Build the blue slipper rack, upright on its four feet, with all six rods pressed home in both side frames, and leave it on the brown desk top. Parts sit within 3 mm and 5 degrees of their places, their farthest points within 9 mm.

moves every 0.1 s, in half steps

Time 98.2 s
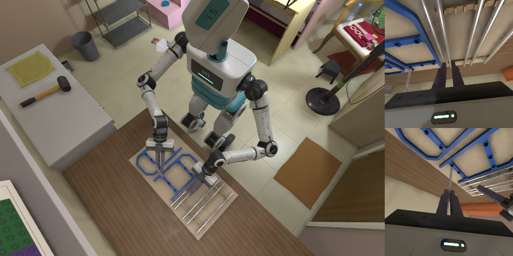C565 R459751306496571429600500494008e435721422 L496774283451573452570500429016e598744336

R500514502
R500518500502500500500
R498520500
R500524502504500500500
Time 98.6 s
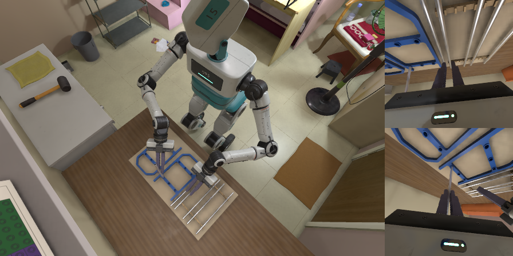C565 R459754306496570429600500494008e436722423 L496774284451573452570500429016e598744336

R498532504
R498538504
R495542505508502499500
R495538505
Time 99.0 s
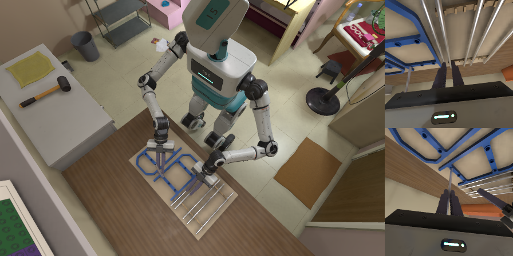C565 R459756306495569428600500494009e436724423 L496773284451573452570500429016e599744336

hold
hold
R500514502504500500500 L501522494
R502502500500500500518 L501542492
